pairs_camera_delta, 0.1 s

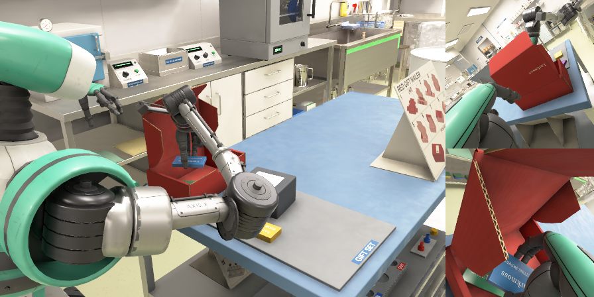R -94 26 1121, 3 92 39, 16 -39 91, 50, tips 15 12 124, 24 76 125, 6 76 125, -10 43 56, -22 42 51. L -368 -97 1269, 42 88 23, -85 29 44, 96, tips 15 12 123, 23 -104 125, 6 -106 126, -10 -40 66, -22 -39 60. Base. Camera 1424, -3 -92 -39

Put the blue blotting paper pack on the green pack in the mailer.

R: position x=-11 y=+25 z=+27 rotation rx=+0.3 ry=+0.0 rz=+0.1 grip=-15 thumb thumb_x=+1 thumb_y=+14 thumb_z=-1 index index_x=-1 index_y=-7 index_z=+0 middle middle_x=+0 middle_y=-6 middle_z=-1 ring ring_x=+0 ring_y=-1 ring_z=+0 little little_x=+0 little_y=+0 little_z=+0 | L: position x=+0 y=+0 z=-1 thumb thumb_x=+0 thumb_y=+0 thumb_z=+1 index index_x=+0 index_y=-1 index_z=+0 middle middle_x=+0 middle_y=+0 middle_z=+0 ring ring_x=+0 ring_y=+0 ring_z=+0 little little_x=+0 little_y=+0 little_z=+0 | base forward=+0 left=+0 turn_left=+0.0
